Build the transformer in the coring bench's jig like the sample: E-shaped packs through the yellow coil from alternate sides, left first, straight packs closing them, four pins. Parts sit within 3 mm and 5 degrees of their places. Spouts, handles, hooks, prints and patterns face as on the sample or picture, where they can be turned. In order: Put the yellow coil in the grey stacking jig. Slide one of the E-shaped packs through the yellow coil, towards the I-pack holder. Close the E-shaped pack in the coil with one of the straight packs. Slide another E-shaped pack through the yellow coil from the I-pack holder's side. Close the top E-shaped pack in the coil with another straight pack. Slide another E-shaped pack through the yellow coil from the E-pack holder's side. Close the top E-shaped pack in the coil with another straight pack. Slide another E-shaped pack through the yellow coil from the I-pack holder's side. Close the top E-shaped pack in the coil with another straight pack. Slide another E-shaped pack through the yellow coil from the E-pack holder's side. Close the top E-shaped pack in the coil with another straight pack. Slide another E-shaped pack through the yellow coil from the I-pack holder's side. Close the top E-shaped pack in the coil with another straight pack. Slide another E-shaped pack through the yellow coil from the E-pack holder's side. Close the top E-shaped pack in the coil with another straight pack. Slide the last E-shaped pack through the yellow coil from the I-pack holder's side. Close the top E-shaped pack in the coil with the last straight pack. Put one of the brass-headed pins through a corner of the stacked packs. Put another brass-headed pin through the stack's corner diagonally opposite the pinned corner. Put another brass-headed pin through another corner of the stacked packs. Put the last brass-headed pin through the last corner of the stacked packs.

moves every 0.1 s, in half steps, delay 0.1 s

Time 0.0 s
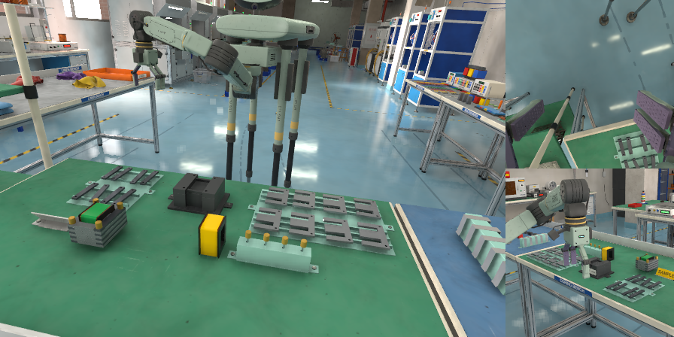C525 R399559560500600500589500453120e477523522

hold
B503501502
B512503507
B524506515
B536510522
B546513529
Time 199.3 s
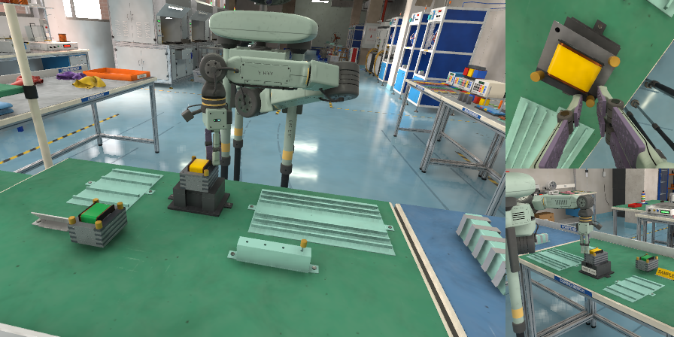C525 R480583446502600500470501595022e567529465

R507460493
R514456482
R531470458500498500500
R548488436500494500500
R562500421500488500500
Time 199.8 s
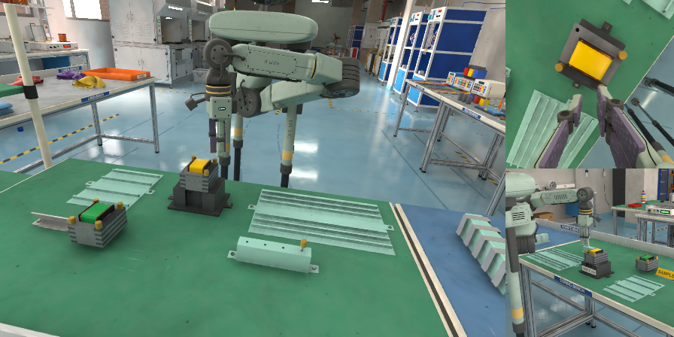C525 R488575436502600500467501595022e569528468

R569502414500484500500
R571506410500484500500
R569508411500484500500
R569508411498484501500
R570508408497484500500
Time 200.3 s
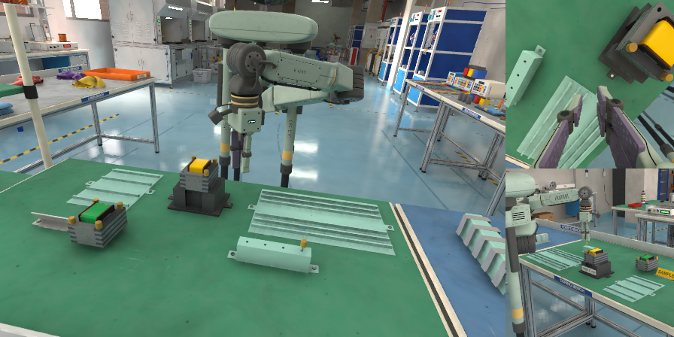C525 R504576415501600501455499589022e573532470

R569510411497484500500
R568508410497484500500
R569508411497484500500
R569508411497484500500
R570510408497484500500
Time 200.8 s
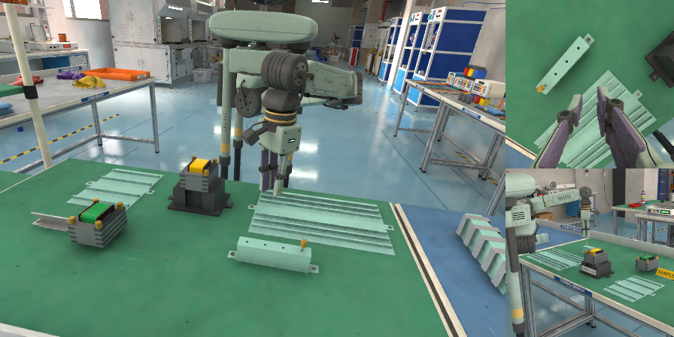C525 R523578392500600501442499582022e570535466

R566514414497486500500
R554528427497490500500
R541544444
R521544468499498498500
R508534484
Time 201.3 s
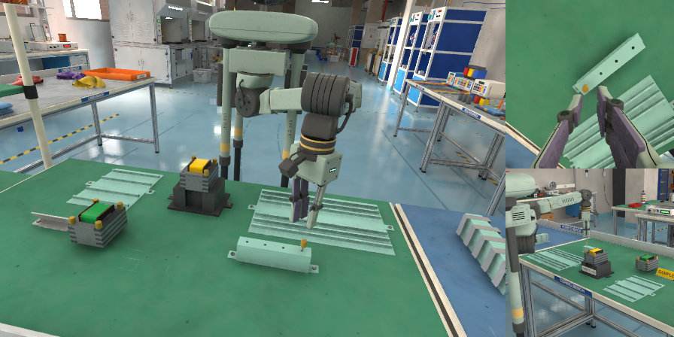C525 R535586375500600501436499577022e565540459

R500518497
R500508500
hold
hold
hold
R497508500
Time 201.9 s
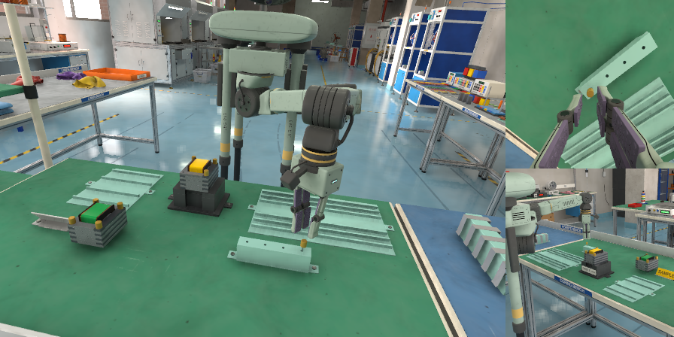C525 R536589375500600500436500577022e565541459

R497520500
R500532500
R500536500
R500528500
R500518500
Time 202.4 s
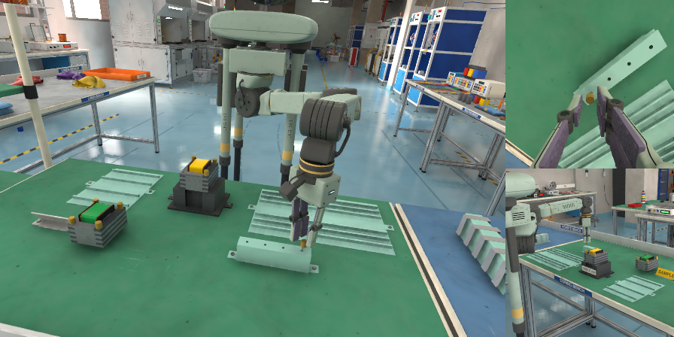C525 R535596375500600500436500577022e566544459

R500508500
hold
hold
R500500500500500500487
hold
hold
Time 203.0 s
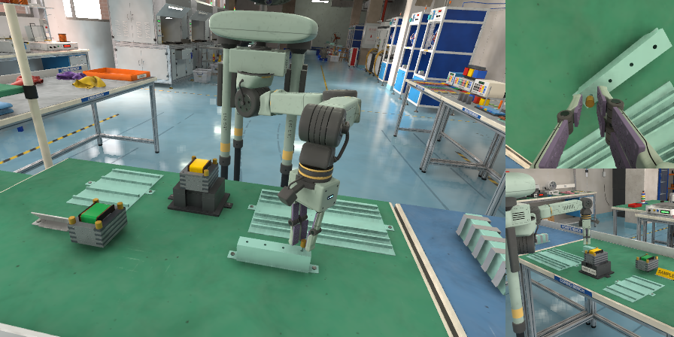C525 R535597375500600500436500577018e566545459

hold
hold
hold
R500500500500500500496
hold
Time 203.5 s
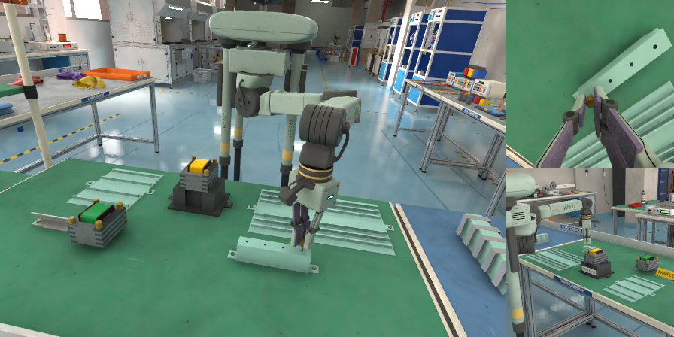C525 R535597375500600500436500577011e566545459

hold
hold
hold
R500488500
R500470500
R500442500
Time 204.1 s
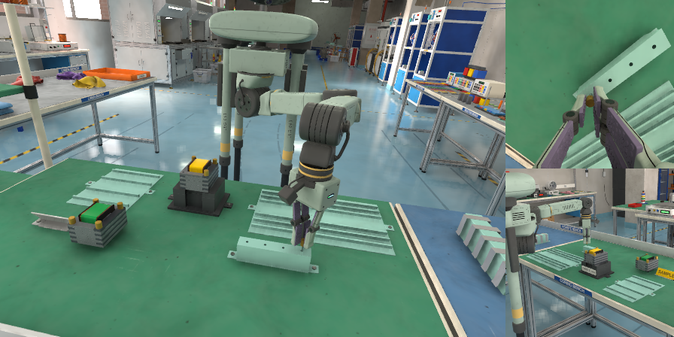C525 R535594375500600500436500577010e566544459

R497420502
R485408510500498500500
R467414523500496500500
R443434541500494500500
R423462555500492500500
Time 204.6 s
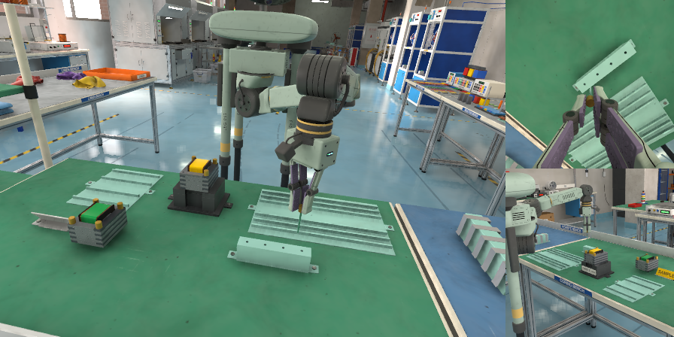C525 R529574380500600499434501575010e564533461

R412480563501490502500
R407486566501488502500
R409488565503488500500
R407488566503490500500
R408488563501490502500
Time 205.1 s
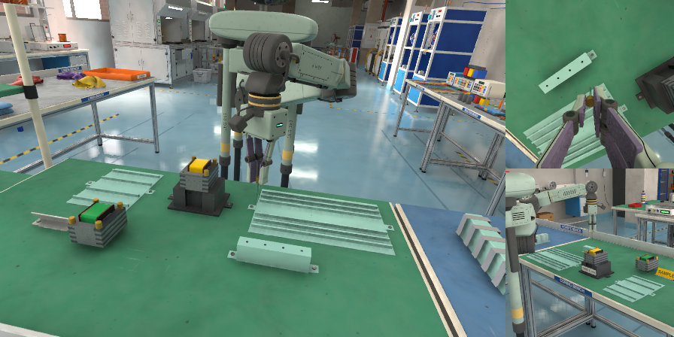C525 R506569396501600500427501569010e564528463

R406488565501490502500
R407488566501490502500
R409488565501490502500
R407488566501490502500
R409488565501490502500e463480482
